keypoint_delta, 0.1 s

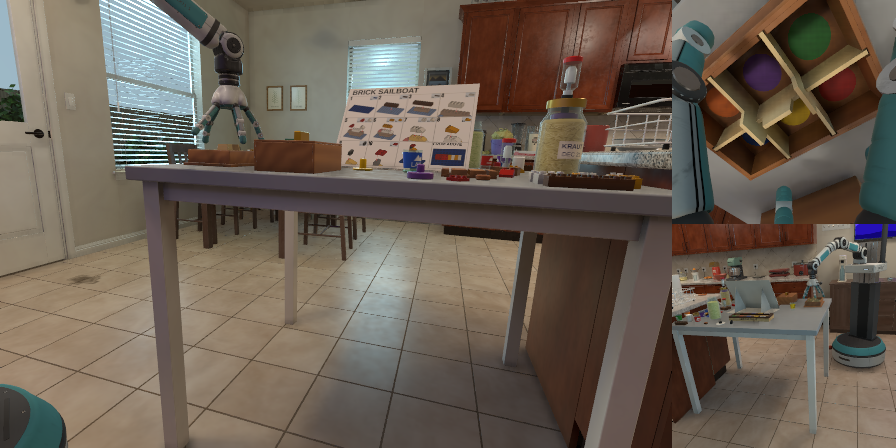R -313 -28 1048, 0 100 0, 96 0 -29, 158, tips 0 -90 147, 111 -36 130, 53 73 147, -53 73 147, -113 -37 129. Base. Camera 888, 1 21 98, 100 -3 0

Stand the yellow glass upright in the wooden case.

R500477500504499498495500500t500500500i501500499m500500500r500500500l500500500
